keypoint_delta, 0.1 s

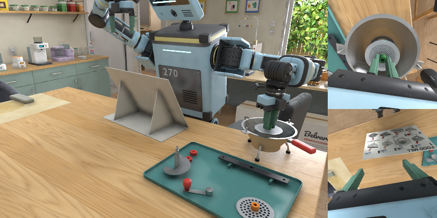R -189 56 1187, 0 100 0, 80 0 -60, 110. L 399 385 864, 0 100 1, 93 0 38, 19. Base. Camera 498, 0 35 94, 100 0 0

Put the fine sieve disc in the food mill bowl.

L500501500482500493517500507 B500500500
